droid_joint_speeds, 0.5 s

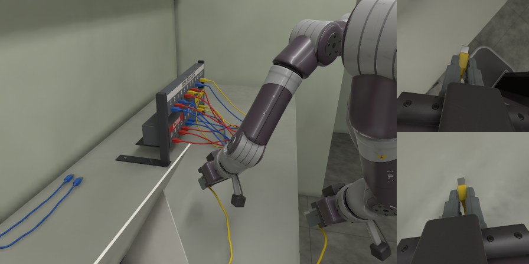R joints -50 73 6 66 125 -55 -47, 492 94 88, 49 -46 -74, -68 -74 1, 14. L joints 55 40 43 130 -71 -39 -53, 221 187 97, 35 -55 -76, -85 -53 0, 14. Torso joints 785. Base. Camera 323 793 563, 24 -88 -41, -97 -26 -1

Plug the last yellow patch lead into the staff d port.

[0.06, -0.39, 0.21, 0.45, -0.35, 0.24, 0.24, 1.00, -0.06, -0.02, -0.05, 0.03, 0.00, -0.03, 0.09, 1.00, 0.000, 0.000, 0.000, 0.000]
